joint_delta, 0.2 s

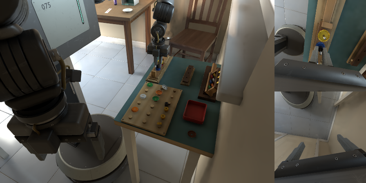R joints 132 46 -126 110 -77 24 -150, 480 -370 272, 0 0 -100, 88 47 0, 110. L joints 94 49 -119 129 -68 -14 81, 378 320 44, 0 1 -100, 100 7 0, 14. Torso joints 690. Camera 696 -455 588, -39 64 -66, 88 48 -5

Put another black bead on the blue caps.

L493505500498507494491513
